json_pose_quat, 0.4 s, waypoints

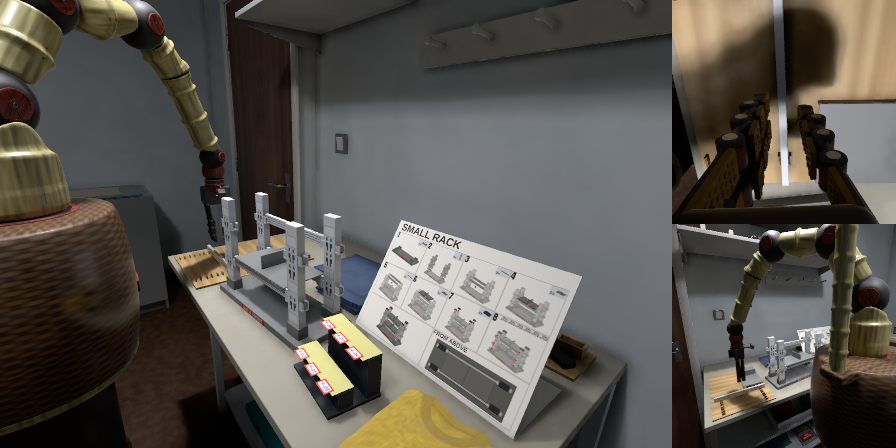R 495 360 118, -1 -1 -100, 100 2 -1, 24. Base. Camera 162 -830 514, 56 78 -29, 81 -58 1
{"arm": {"position": [0.495, 0.360, 0.118], "rotation": [0.000, 0.701, 0.713, -0.006], "gripper": 0.024}, "base": [0.000, 0.000, 0.000]}

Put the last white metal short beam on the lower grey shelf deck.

{"arm": {"position": [0.492, 0.365, 0.053], "rotation": [0.001, 0.703, 0.711, -0.002]}}
